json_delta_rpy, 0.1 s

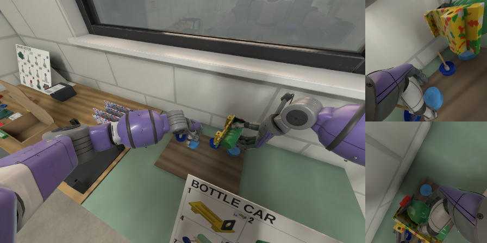R 514 -97 162, 30 83 -47, -8 -47 -88, 43, tips 15 18 124, 21 75 125, 4 76 126, -12 75 122. L 529 69 55, 2 -1 -100, -94 34 -2, 72, tips 15 -3 124, 24 -90 125, 7 -91 125, -10 -40 66. Base. Camera 132 20 566, 69 18 -71, 25 -97 0

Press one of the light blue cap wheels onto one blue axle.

{"right": {"grip": 0.29}, "left": {"position": {"x": -0.1, "y": -0.2, "z": -6.3}}}
